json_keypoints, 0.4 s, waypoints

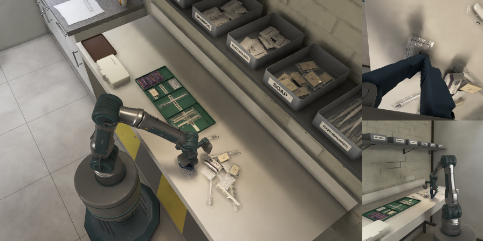R 375 -269 13, 6 0 -100, 100 2 6, 0. Base. Camera -62 -843 1422, 32 49 -81, 84 -55 0
{"arm": {"points": [368.2, -269.1, 133.2, 365.0, -269.4, 12.8, 384.9, -269.1, 14.0]}, "base": [0.0, 0.0, 0.000]}

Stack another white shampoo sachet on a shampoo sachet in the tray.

{"arm": {"points": [336.5, -292.9, 132.2, 311.5, -293.3, 11.1, 371.5, -292.7, 13.6]}, "base": [-0.1, 0.0, 0.000]}
